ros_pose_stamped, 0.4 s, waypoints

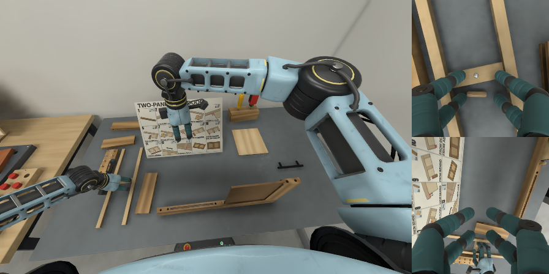R 451 42 293, 0 0 -100, -99 -17 0, 15, tips 19 -15 131, 19 16 131, -19 16 131, -19 -15 131. L 404 363 21, 28 -5 -96, -23 -97 -2, 38, tips 19 27 131, 19 -28 132, -19 -28 131, -19 27 131. Base. Camera 129 -6 668, 62 -7 -78, -10 -99 0
right_pose: {position: {x: 0.4509, y: 0.0422, z: 0.2927}, orientation: {x: 0.765, y: -0.644, z: 0.001, w: 0.000}}
right_gripper: {position: 0.0147}
right_thumb: {thumb_x: 0.0186, thumb_y: -0.0154, thumb_z: 0.1313}
right_index: {index_x: 0.0186, index_y: 0.0155, index_z: 0.1312}
right_middle: {middle_x: -0.0186, middle_y: 0.0156, middle_z: 0.1313}
right_ring: {ring_x: -0.0186, ring_y: -0.0154, ring_z: 0.1313}
left_pose: {position: {x: 0.4039, y: 0.3628, z: 0.0206}, orientation: {x: 0.983, y: -0.113, z: 0.141, w: 0.008}}
left_gripper: {position: 0.0383}
left_thumb: {thumb_x: 0.0186, thumb_y: 0.0269, thumb_z: 0.1313}
left_index: {index_x: 0.0186, index_y: -0.0275, index_z: 0.1316}
left_middle: {middle_x: -0.0186, middle_y: -0.0276, middle_z: 0.1313}
left_ring: {ring_x: -0.0186, ring_y: 0.0271, ring_z: 0.1306}
base: {forward: 0.0000, left: 0.0000, turn_left: 0.000}

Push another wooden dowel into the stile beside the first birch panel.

right_pose: {position: {x: 0.4508, y: 0.0423, z: 0.2927}, orientation: {x: 0.765, y: -0.644, z: 0.001, w: 0.000}}
right_thumb: {thumb_x: 0.0186, thumb_y: -0.0156, thumb_z: 0.1313}
right_index: {index_x: 0.0186, index_y: 0.0154, index_z: 0.1314}
right_middle: {middle_x: -0.0186, middle_y: 0.0159, middle_z: 0.1314}
right_ring: {ring_x: -0.0186, ring_y: -0.0155, ring_z: 0.1316}
left_pose: {position: {x: 0.4064, y: 0.3621, z: 0.0211}, orientation: {x: 0.983, y: -0.113, z: 0.142, w: 0.008}}
left_gripper: {position: 0.0385}
left_thumb: {thumb_x: 0.0186, thumb_y: 0.0273, thumb_z: 0.1306}
left_index: {index_x: 0.0186, index_y: -0.0275, index_z: 0.1317}
left_middle: {middle_x: -0.0186, middle_y: -0.0273, middle_z: 0.1318}
left_ring: {ring_x: -0.0186, ring_y: 0.0266, ring_z: 0.1307}
base: {forward: -0.0002, left: -0.0002, turn_left: 0.000}
